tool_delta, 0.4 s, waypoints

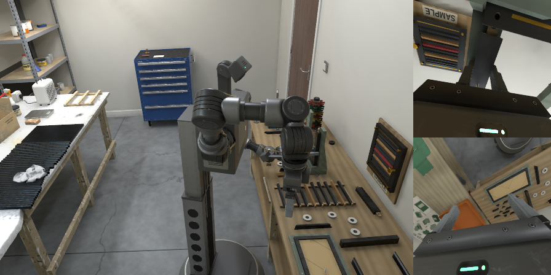R 220 644 731, 0 100 0, 28 0 96, 110. L 620 1069 1642, 100 0 0, 0 0 100, 35. Base. Camera 2001, -2 49 87, 100 5 0

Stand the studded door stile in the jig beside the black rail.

R500500500 L512500499500500500465 B500500500
